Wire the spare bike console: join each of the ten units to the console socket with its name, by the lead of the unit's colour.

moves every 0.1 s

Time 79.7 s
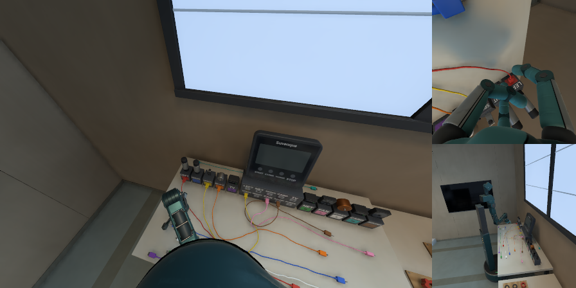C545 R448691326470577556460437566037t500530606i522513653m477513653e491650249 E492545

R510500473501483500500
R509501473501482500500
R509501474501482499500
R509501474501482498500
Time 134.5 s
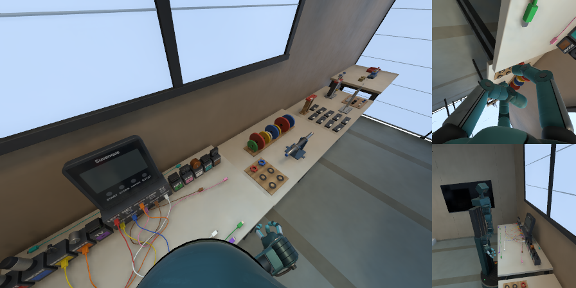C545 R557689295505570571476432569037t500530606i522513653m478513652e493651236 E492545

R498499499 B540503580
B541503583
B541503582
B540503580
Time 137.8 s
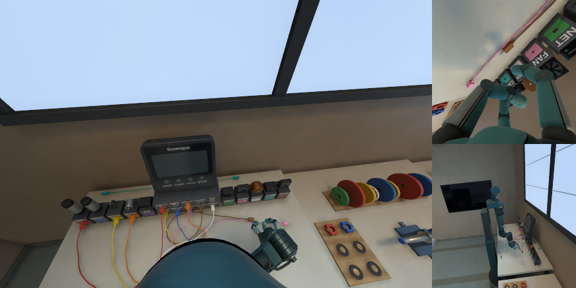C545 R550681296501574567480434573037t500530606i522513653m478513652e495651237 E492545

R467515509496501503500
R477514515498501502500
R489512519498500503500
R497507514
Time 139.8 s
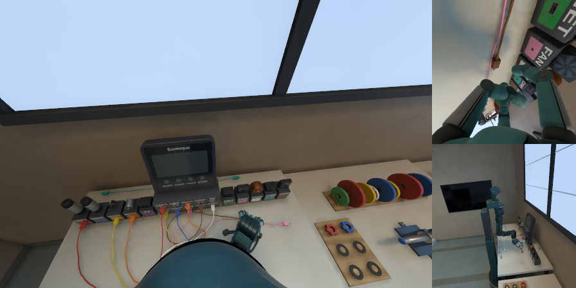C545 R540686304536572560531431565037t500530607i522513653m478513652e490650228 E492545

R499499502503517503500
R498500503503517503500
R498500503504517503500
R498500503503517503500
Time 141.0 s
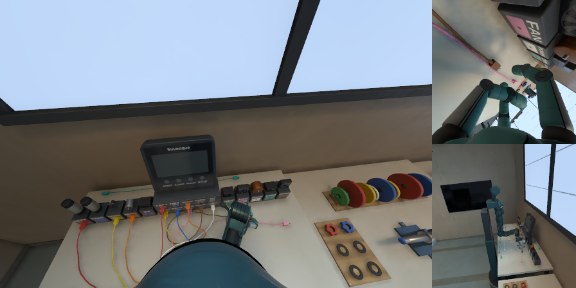C545 R539685307558576530575436516037t500530607i522513653m478513652e495651234 E492545

R500499501
hold
R500499500500500500500
R500500500
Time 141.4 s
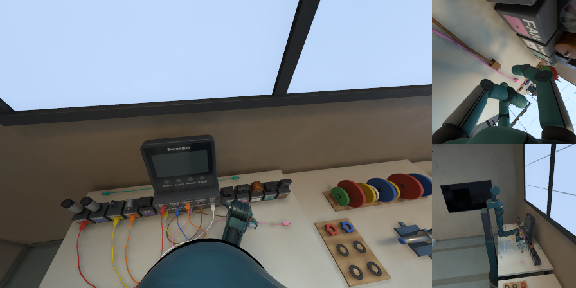C545 R539685307558576528576437513037t500530606i522513653m478513652e496651235 E492545

hold
R502505500498500501500
R506515500493499503500
R507521500490499503500
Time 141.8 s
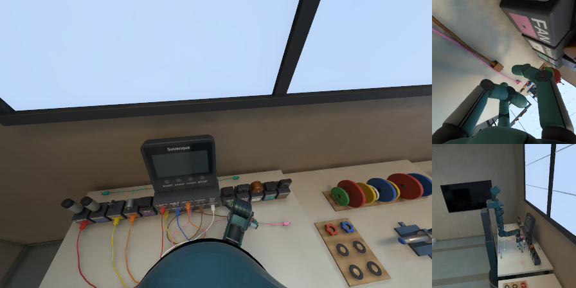C545 R541690307556579524578440518037t500529607i522513653m478513652e497651238 E492545

R506523500491499503500
R504520501493499502500
R501515500496499502500
R499510500498500501500
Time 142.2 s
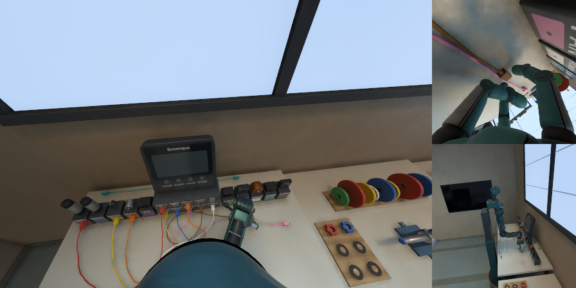C545 R542697307553583517579444524037t500530606i522513653m478513652e498651242 E492545

hold
hold
hold
hold
Ri487492499m513492499
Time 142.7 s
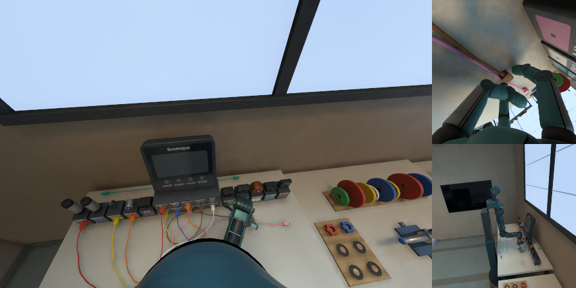C545 R542698307554583517579444524036t500530606i522513653m478513652e499651242 E492545

Ri478488488m521488488
Ri479488488m521488488
Ri479488486m521488486
Ri480488486
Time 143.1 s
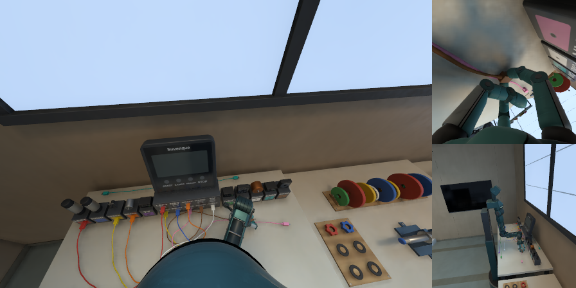C545 R542698307554583517579444524025t500530607i513507650m484509651e499651242 E492545

Rm521488487
hold
Rm521488486
hold
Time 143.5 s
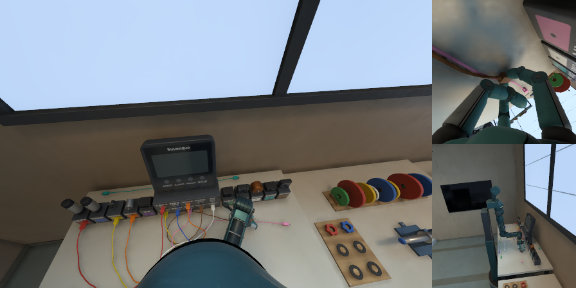C545 R542698307554583517579444524025t500530606i512507649m484510651e499651242 E492545

hold
Ri510506498m490506499
Rm489506498
Ri510506498m489506498
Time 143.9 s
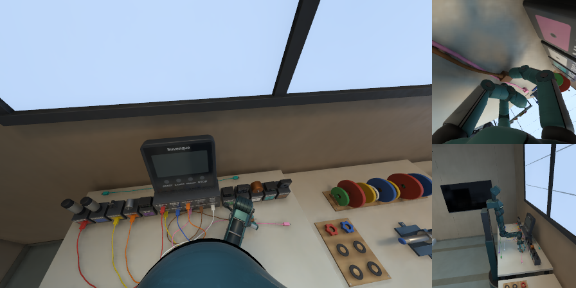C545 R542698307554583517579444524036t500530607i519511647m476514649e499651242 E492545

Ri511507501m493504501
Ri504502504m501499503
Ri500500505m504497503
Rm505497502
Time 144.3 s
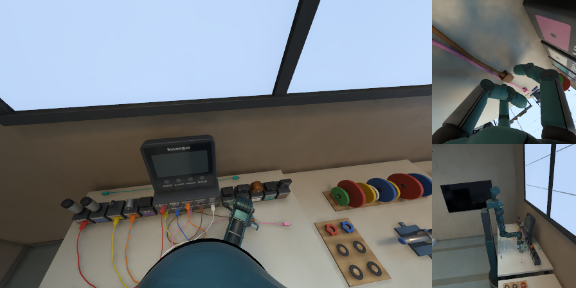C545 R542698307554583517579444524041t500530606i524514651m475514652e499651242 E492545

Ri497498502m504498501
hold
hold
hold
hold
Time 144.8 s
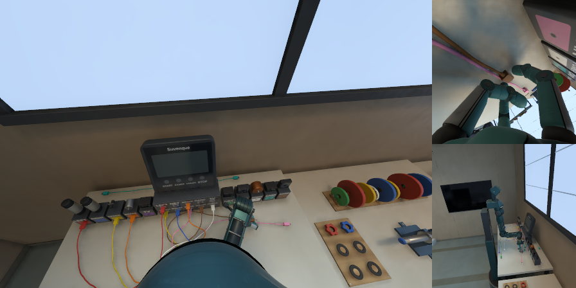C545 R542698307554583517579444524037t500530607i522513652m478513653e499651242 E492545

R500500499500493500500
R500500497500486500500
R499500496500484500500
R499500496500484500500
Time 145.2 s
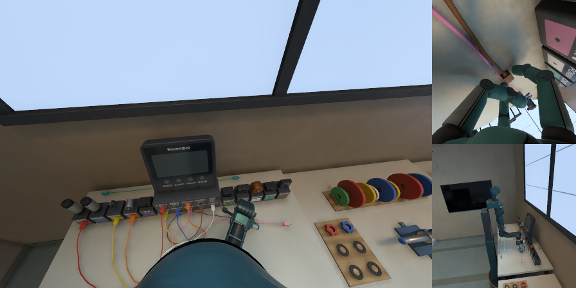C545 R541698306549583526573444538037t500530606i522513652m478513653e498651240 E492545

R499500497500484500500
R499500497500485500500
R499499498500490500500
hold
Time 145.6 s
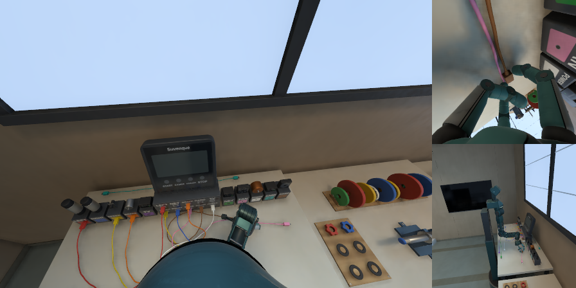C545 R541698306544583535565444551037t500530606i522513652m478513653e496651237 E492545

R500500500
hold
R500500500500501500500
R500500501500506500500
R500500502500511500500
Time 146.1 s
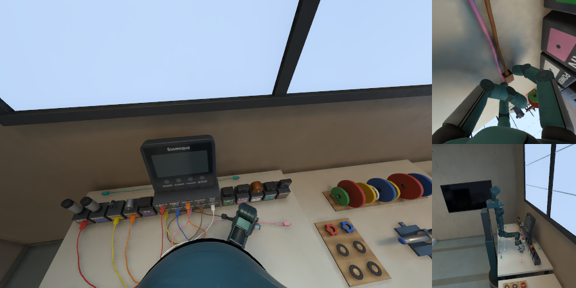C545 R541698306545583533567444549037t500529607i522513652m478513653e496651237 E492545

R500500503500512500500
R500500504500512500500
R500500504500513500500
R500501503500512500500
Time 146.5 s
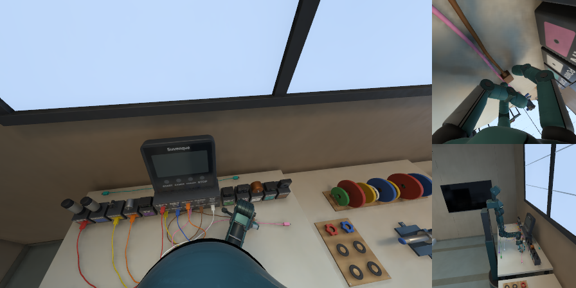C545 R541698307550583524575444535037t500530606i522513652m478513653e498651240 E492545

R500500501500507500500
R500500500500503500500
hold
R500500500
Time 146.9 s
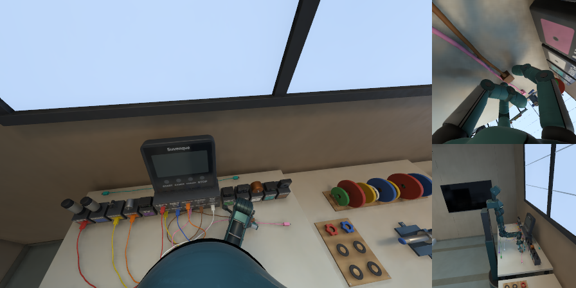C545 R541698307552583520577444530037t500530607i522513652m478513653e498651241 E492545

hold
R500500501500506500500
R500500502500511500500
R500500502500509500500
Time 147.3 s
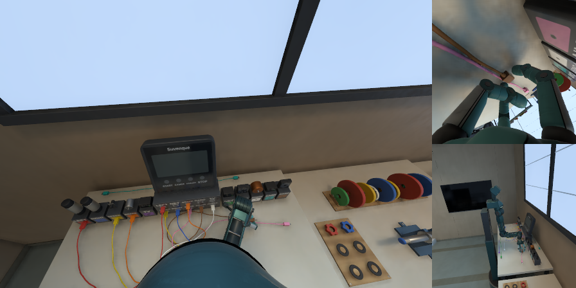C545 R541698307554583515580444522037t500530606i522513652m478513653e499651242 E492545

hold
hold
hold
Ri487492499m513493499
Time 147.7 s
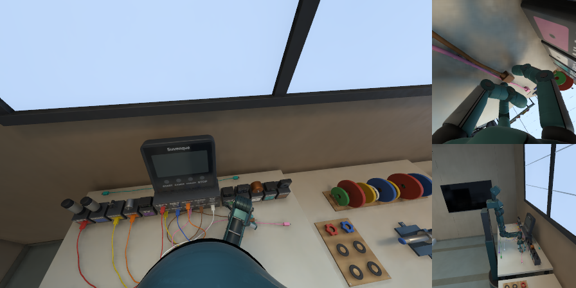C545 R541698307554583514580444521036t500530606i522512652m478513653e499651243 E492545

Ri479488488m521488488
Ri479488488m521488488
Ri479488486m521488487
Ri480488486m521488487
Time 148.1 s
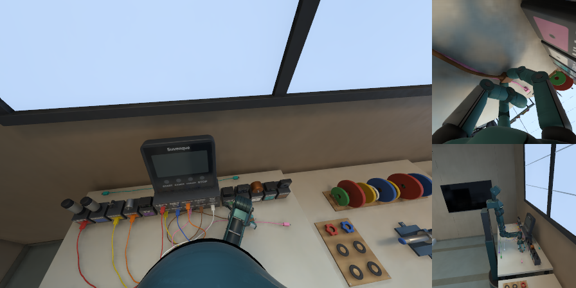C545 R541698307554583515580444521025t500530607i512507649m484509651e499651242 E492545

hold
Rm522487486
hold
hold
R501487494504498498500
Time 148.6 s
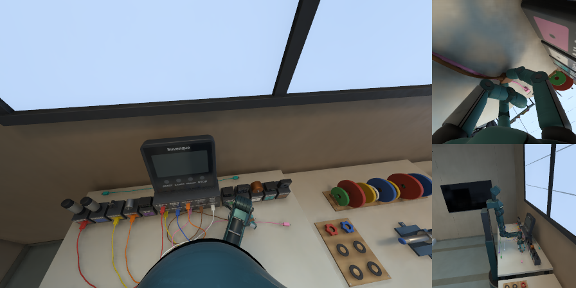C545 R541698307554583515580444521025t500530606i512507648m483510652e499651242 E492545

R502476488508495496500
R505475486510491495500
R509480488509487493500
R515485490506486492500
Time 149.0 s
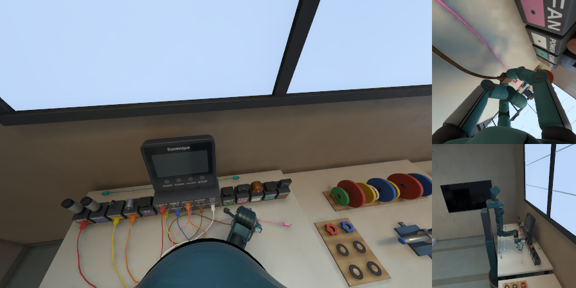C545 R544687303557575535571434524025t500530606i512507648m483510652e494651233 E492545

R520489492503485492500
R524493494501485492500
R525496495499484492500
R526497495497484493500
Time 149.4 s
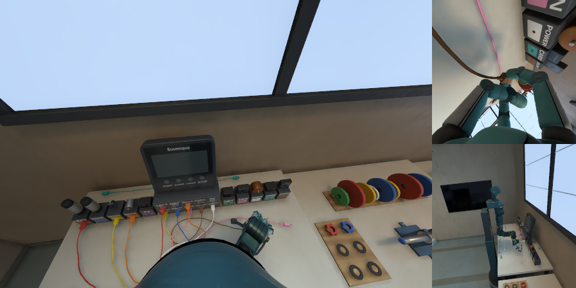C545 R554684300555568548556427539025t500530606i512507648m483510652e491651231 E492545

R527497496496484493500
R528498499495484494500
R528499500494484496500
R528499502494484498500
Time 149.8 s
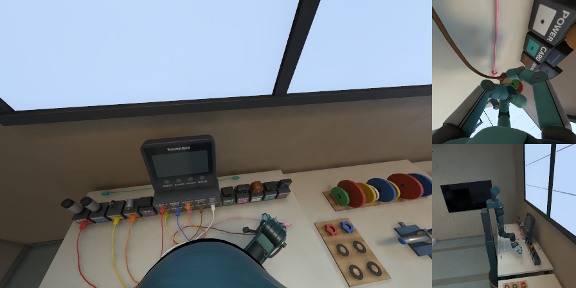C545 R566684299547568556539427556025t500530606i512507648m483510652e495651237 E492545

R529499503494483499500
R529500505494483500500
R527501507494484501500
R526502510494484503500
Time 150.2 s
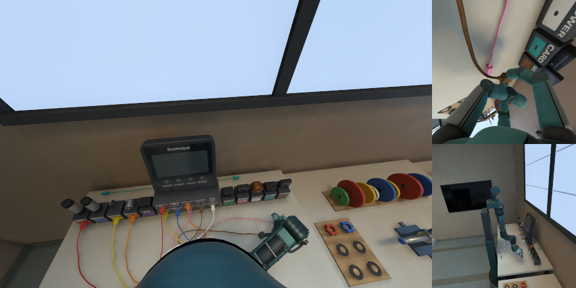C545 R578684302532573560524433570025t500530606i512507648m483510652e508650246 E492545

R525502512494484504500
R524503513494484506500
R523504514495485506500
R522505517496485505500
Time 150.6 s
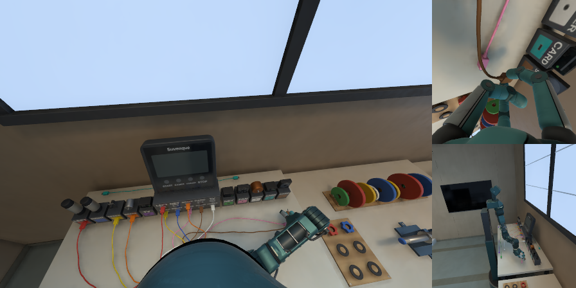C545 R588686308511580559512440579025t500530606i512507648m483510652e525645255 E492545

R519506519498484503500
R514507522499483501500
R508509524500483500500
R503511525500487499500
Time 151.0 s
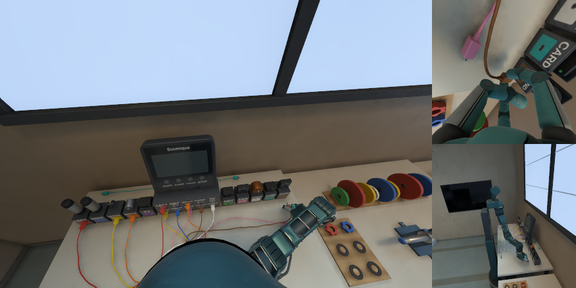C545 R593690318495581559493441580025t500530606i512507648m483510652e537637263 E492545

R499510523500492499500
R498506515
hold
hold
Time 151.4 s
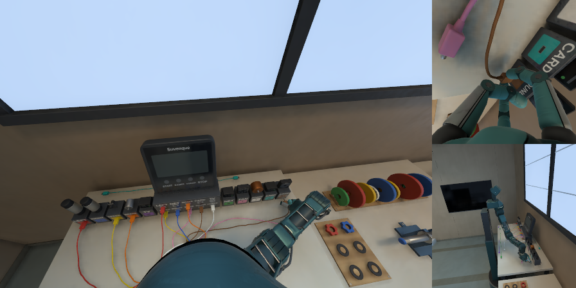C545 R592692323493581558489441580025t500530606i512507648m483510652e539634267 E492545

hold
hold
hold
R499500505500501500500
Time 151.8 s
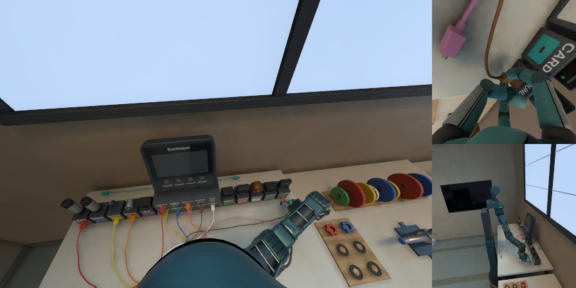C545 R592692323493581558489441580025t500530606i512507648m483510652e539635267 E492545

R498500510501502499500
R498500515
R498500517
R499500516499500504500
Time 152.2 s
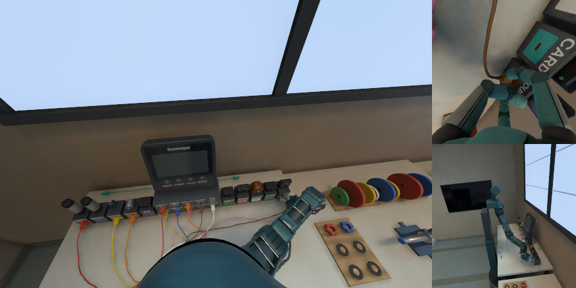C545 R591692329494581559490441580025t500530606i512507648m483510651e540633270 E492545

R500500514499500506500
R499500513501500498500
R499501511502500489500
R499501511501500497500
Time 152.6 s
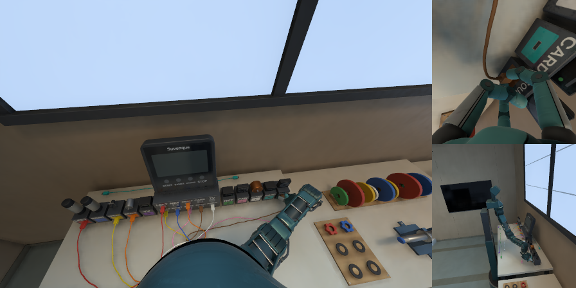C545 R591692331497581559488441580025t500530606i512507648m483510651e539633272 E492545

R500501511499500507500
R500501511500499502500
R499501510502499491500
R499500507502500494500
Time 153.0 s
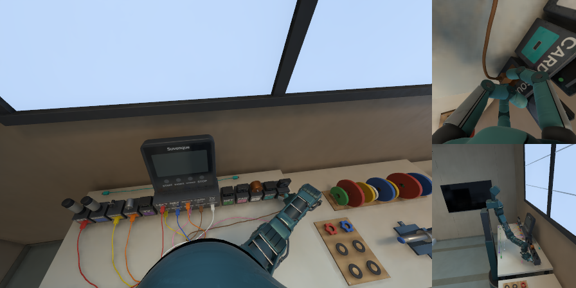C545 R591692332498581559488441580025t500530606i512507648m484509651e538633272 E492545

R500500504500500502500
R501500504
R500500504500499502500
hold
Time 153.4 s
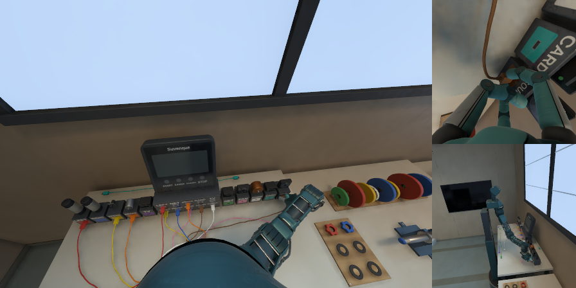C545 R591692330495581559490441580025t500530606i512507648m484509651e540633271 E492545

hold
Ri497498496m504498497
Ri510506498m488507499
Rm490506498
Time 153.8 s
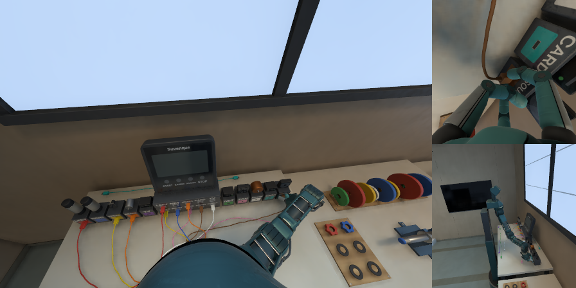C545 R591692331494581559490441580031t500530606i516509646m480512649e540632271 E492545

R500499503500500500500i510506497m489506498
R500499501i510506500m489507501
Ri508505502m489507505
Ri510506505m496502505
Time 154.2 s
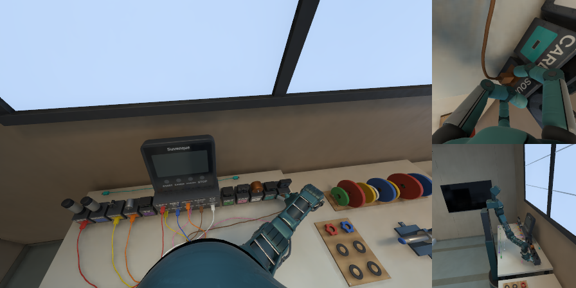C545 R591692331495581559490441580043t500530606i526515646m474515649e540632272 E492545

Ri508504505m504498504
Ri504502505m509495503
Ri501501504m510494502
Ri499499504m506497500
